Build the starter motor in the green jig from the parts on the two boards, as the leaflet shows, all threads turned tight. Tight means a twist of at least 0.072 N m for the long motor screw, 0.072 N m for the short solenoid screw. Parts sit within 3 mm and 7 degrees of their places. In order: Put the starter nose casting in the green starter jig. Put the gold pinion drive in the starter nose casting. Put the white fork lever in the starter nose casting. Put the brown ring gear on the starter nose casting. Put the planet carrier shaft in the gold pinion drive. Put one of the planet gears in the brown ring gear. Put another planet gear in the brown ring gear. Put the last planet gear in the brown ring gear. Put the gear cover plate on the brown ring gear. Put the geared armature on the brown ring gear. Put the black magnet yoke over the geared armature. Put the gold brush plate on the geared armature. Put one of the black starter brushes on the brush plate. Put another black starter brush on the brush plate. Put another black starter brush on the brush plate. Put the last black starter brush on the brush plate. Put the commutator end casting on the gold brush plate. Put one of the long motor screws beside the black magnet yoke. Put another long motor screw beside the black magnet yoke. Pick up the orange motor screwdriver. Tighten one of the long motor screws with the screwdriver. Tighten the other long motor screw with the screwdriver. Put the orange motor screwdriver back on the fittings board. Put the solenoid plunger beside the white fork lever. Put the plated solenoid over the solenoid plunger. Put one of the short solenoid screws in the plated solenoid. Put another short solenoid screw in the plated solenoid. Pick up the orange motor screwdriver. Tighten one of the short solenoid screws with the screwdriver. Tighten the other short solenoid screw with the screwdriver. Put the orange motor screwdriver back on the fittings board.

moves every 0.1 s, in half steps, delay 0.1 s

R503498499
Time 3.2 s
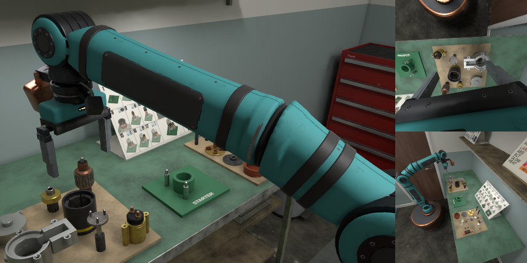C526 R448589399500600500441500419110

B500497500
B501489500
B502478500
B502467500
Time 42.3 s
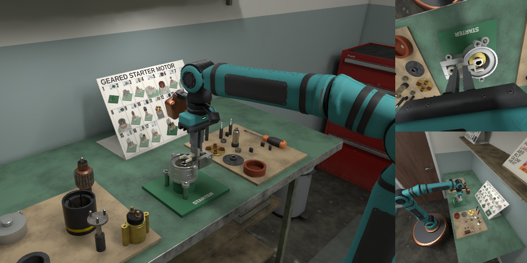C526 R505632489499600500428499430010

R501506498
hold
hold
hold
R501504498
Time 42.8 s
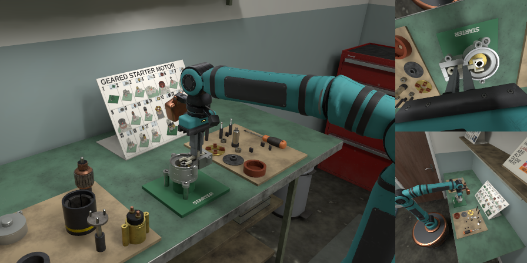C526 R505633489499600500428499430010

R501512498
R501520498
R503522499
R503518499
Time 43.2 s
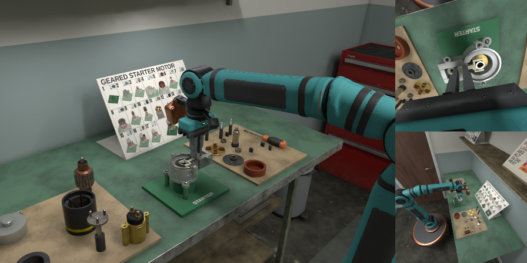C526 R504636489499600500428499430010

R503512499
R501504498
R501500498
hold
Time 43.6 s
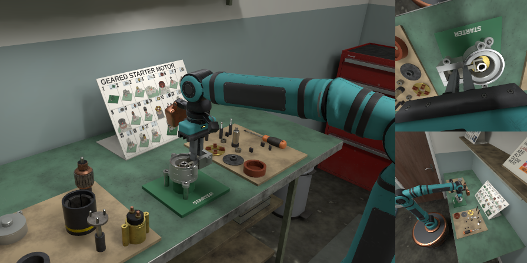C526 R505638489500600500428500430010

hold
R501500498500500500510
R501500498500500500508
hold
hold
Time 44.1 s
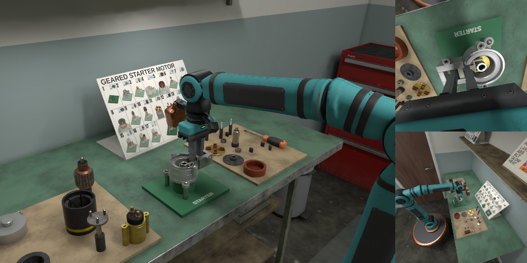C526 R504638489500600500428500430018

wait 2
R503486499
R503474499
R511462501500502500500
R523462508500506500500
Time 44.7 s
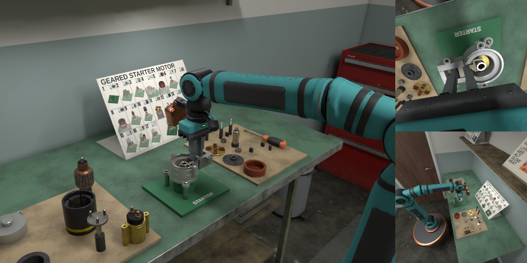C526 R505636489500600500428500430018

R553470520500512500500
R579480530500516500500
R599488536500518500500
R608494539500518500500
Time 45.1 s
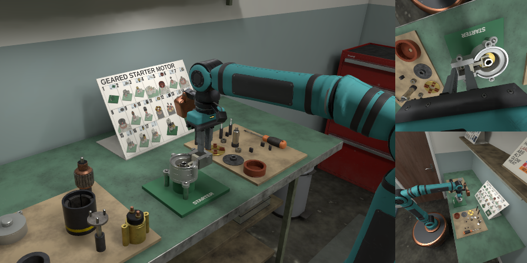C526 R513631492500600500424499435018

R611498543501516498500
R613498544501516498540
R611500543501516498540
R610508540501514498540
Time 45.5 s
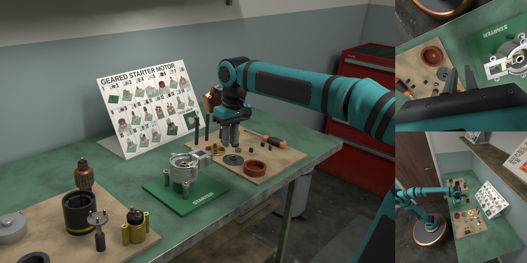C526 R533630500499600499417499444018

R596530537501514498540
R578552529503516499534
R553572520501516498500
R533578511501514498500
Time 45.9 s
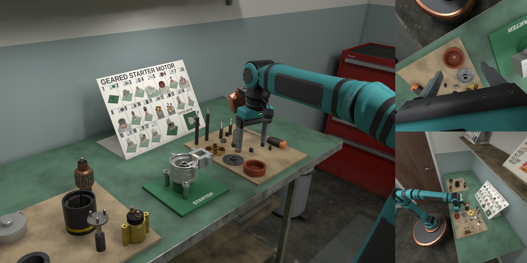C526 R551635507499600499412499452092

R516566504501510498500
R507546499
R502522497
hold
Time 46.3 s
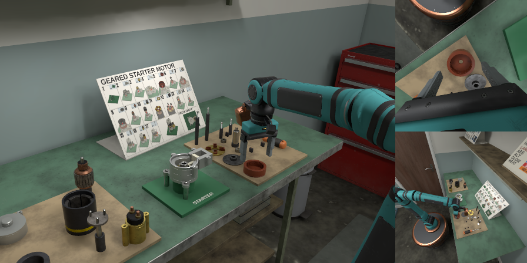C526 R555648509499600499409499459092

hold
hold
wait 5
R503506499
R502518501
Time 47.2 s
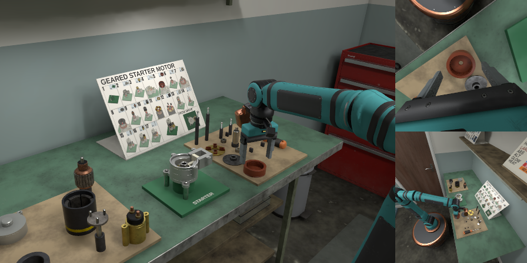C526 R555649509499600500409499459092

R500532500501500498500
R501540498
R501536498
R501524498
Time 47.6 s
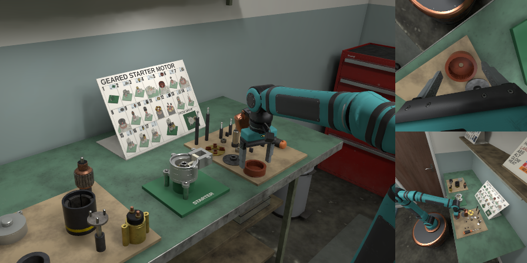C526 R555654509500600500409500459092

R501512498
hold
hold
R501498498500500500472
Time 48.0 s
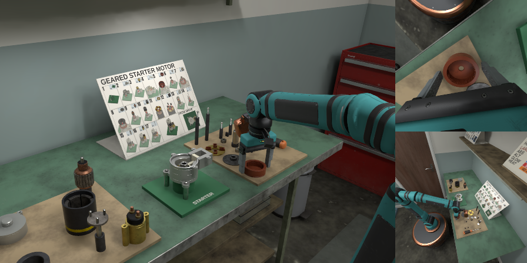C526 R555658509500600500409500459092

hold
hold
hold
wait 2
R501486498
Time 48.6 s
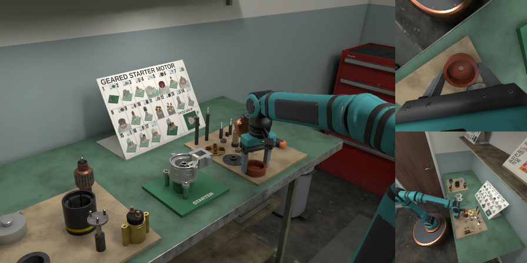C526 R555658509500600500409500459075

R501472498500498500500
R499444497500494500500
R495422497500488500500
R488400493500482500500
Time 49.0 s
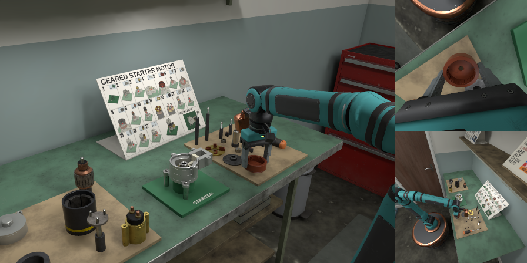C526 R555651509500600500410500457075

R477392487500478500500
R458398477500478500500
R440414469500480500500
R418442459499482502500
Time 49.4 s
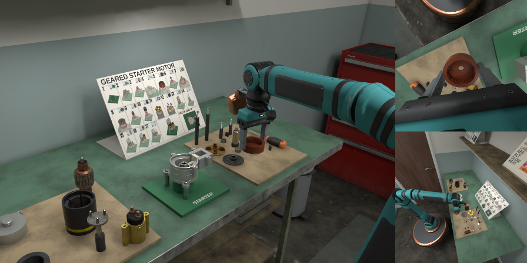C526 R549633506501600501417501445075

R404468454499482502500
R396486449499482502500
R394494448499482502500
R392496447499480502500
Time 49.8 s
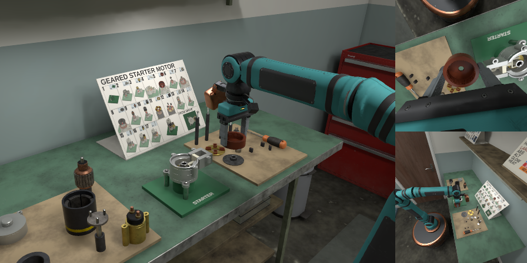C526 R531627498501600501424501435075

R392498447499476502500
R392498447499474502500
R394498448499474502500
R403504453497474501500
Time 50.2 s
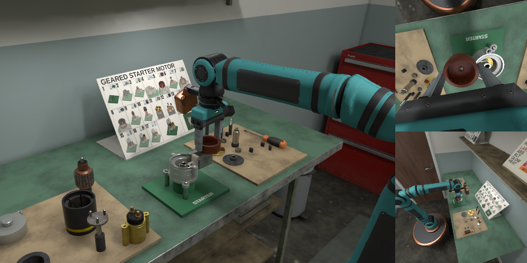C526 R511626488500600501435501424075

R415510460497476501500
R440516472499482502500
R467520482499490502500
R489514491
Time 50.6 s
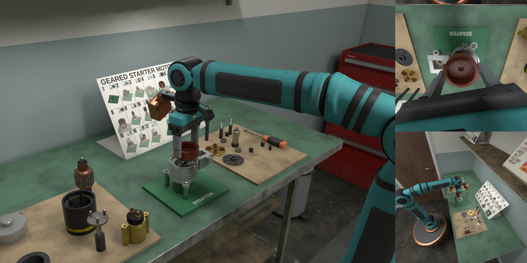C526 R496628482501600500446501416075

R497506498500498500500
R500500500
hold
hold
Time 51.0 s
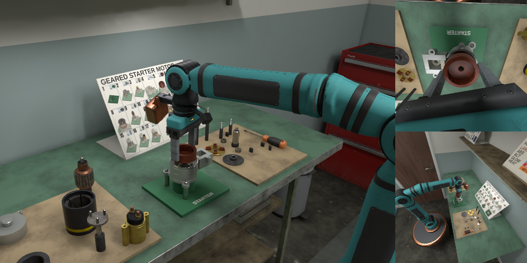C526 R495630481500600500447500415075

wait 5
R503504499499500502500
R504510497
R504514497
R503516499
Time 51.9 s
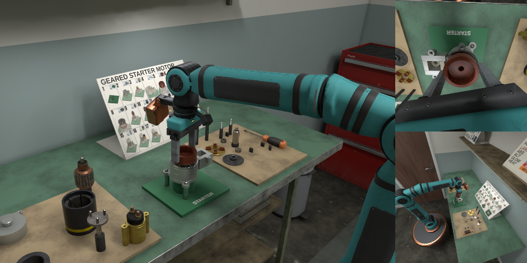C526 R496631481500600500447500415075

R501516498
R501514498
hold
hold
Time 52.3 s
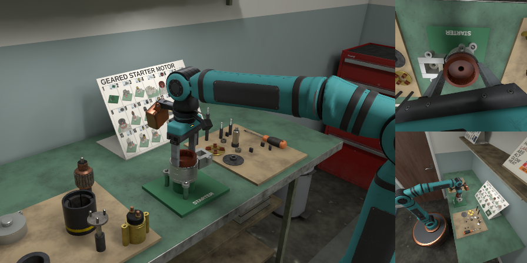C526 R496634481500600500447500415075

hold
R503500499499500502515
hold
hold
hold
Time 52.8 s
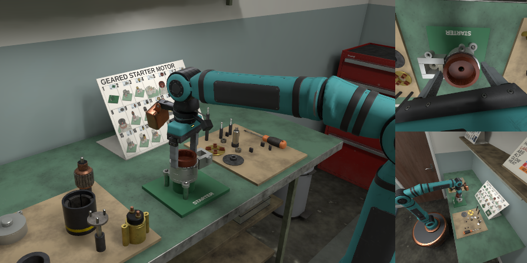C526 R496635481499600500447499415090

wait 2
R501484498
R501470498
R497452494500498500500
R488444484500496500500
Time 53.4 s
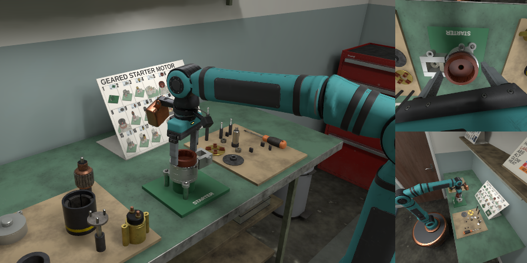C526 R496631481499600500447499415090

R470450458500492500500
R450464433500490500500
R436484414500488500500
R429498406500488500500
